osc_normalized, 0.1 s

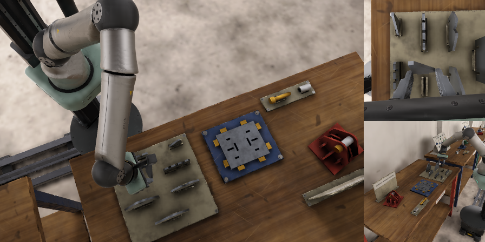R 503 -105 103, 14 30 -94, 91 -41 0, 42. Camera 693 -165 1045, -21 27 -94, 77 63 0

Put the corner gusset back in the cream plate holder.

[-0.025, -0.047, -0.025, 0.093, -0.044, -0.018, 0.42]
